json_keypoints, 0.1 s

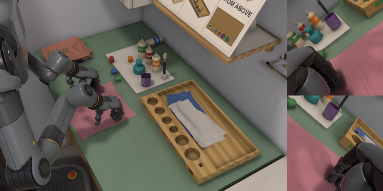R 369 -36 31, 2 2 -100, 96 29 3, 51, tips 17 -13 122, 24 55 125, 6 55 124, -13 56 121. L 320 140 30, 3 2 -100, -96 -28 -3, 51, tips 17 13 121, 24 -55 125, 6 -55 124, -13 -55 121. Camera 261 -930 991, 19 70 -69, 96 -27 -1
{"right": {"points": [365.8, -38.0, 151.3, 334.5, -46.3, 30.4, 402.6, -25.4, 32.4], "thumb": [17.2, -12.7, 121.9], "index": [24.2, 54.7, 124.7], "middle": [5.6, 55.4, 124.2], "ring": [-13.3, 55.6, 121.0]}, "left": {"points": [317.2, 137.6, 150.0, 286.2, 129.8, 29.0, 354.6, 150.1, 31.2], "thumb": [16.9, 12.6, 121.5], "index": [24.2, -55.3, 124.6], "middle": [5.6, -55.2, 124.5], "ring": [-13.3, -55.4, 120.9]}}

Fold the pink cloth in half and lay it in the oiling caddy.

{"right": {"points": [364.7, -36.1, 147.2, 334.3, -44.0, 26.0, 402.7, -23.7, 28.6], "thumb": [17.0, -13.3, 121.6], "index": [24.5, 55.2, 125.3], "middle": [5.6, 56.0, 124.6], "ring": [-13.3, 55.3, 120.9]}, "left": {"points": [318.1, 139.8, 145.9, 288.0, 132.4, 24.6, 356.6, 152.0, 27.4], "thumb": [16.8, 12.5, 121.5], "index": [24.3, -55.1, 124.1], "middle": [5.6, -55.1, 124.5], "ring": [-13.2, -55.9, 120.8]}}
